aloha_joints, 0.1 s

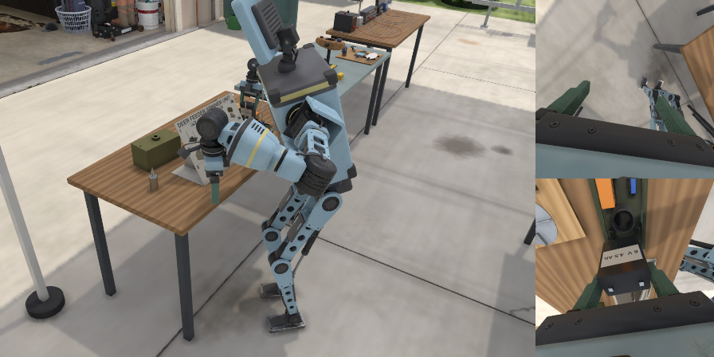R joints 119 140 -106 123 -86 81 106, 133 -550 168, 16 24 -96, -84 54 -1, 70. L joints 138 82 -96 107 -79 111 -154, 379 476 383, 0 0 -100, 0 -100 0, 110. Torso joints 465. Base. Camera 443 1548 1134, -17 -81 -55, -98 17 5
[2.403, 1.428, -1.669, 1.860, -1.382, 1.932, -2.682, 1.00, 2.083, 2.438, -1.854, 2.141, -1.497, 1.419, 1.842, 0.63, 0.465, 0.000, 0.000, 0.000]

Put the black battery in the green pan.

[2.402, 1.428, -1.670, 1.858, -1.383, 1.932, -2.683, 1.00, 2.028, 2.510, -1.837, 2.191, -1.488, 1.367, 1.912, 0.54, 0.465, 0.000, 0.000, 0.000]
